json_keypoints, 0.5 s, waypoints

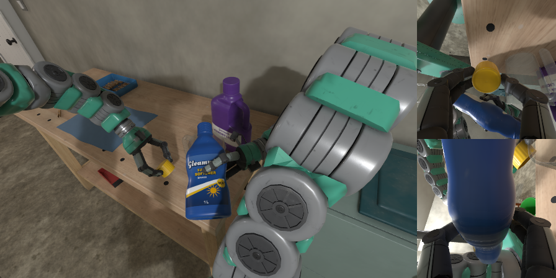R 322 -233 1048, -10 99 -12, 32 -9 -94, 53, tips 0 -35 145, 12 36 147, -12 34 147. L 451 -114 990, -47 -47 -74, 71 -71 0, 41, tips 0 30 145, 12 -28 146, -12 -27 146. Camera -19 -160 1483, 73 -17 -67, -30 -95 -8
{"right": {"points": [333.6, -351.2, 1063.0, 310.3, -229.5, 1082.5, 333.2, -235.7, 1014.0], "thumb": [0.0, -34.6, 144.9], "index": [11.5, 36.0, 146.7], "middle": [-11.5, 34.0, 146.6]}, "left": {"points": [508.3, -57.3, 1078.8, 472.9, -135.7, 989.7, 429.9, -92.9, 989.8], "thumb": [0.0, 30.3, 144.8], "index": [11.5, -27.7, 146.4], "middle": [-11.5, -27.2, 146.3]}}

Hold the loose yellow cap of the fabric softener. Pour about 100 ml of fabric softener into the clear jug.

{"right": {"points": [332.9, -350.7, 1065.2, 313.0, -230.0, 1081.9, 327.3, -233.8, 1025.9], "thumb": [0.0, -4.3, 135.2], "index": [11.5, 10.5, 140.6], "middle": [-11.5, 7.2, 139.5]}, "left": {"points": [508.0, -58.1, 1079.3, 467.7, -130.8, 989.8, 435.0, -97.8, 989.7], "thumb": [0.0, 1.0, 133.4], "index": [11.5, -3.7, 138.5], "middle": [-11.5, -4.3, 138.4]}}
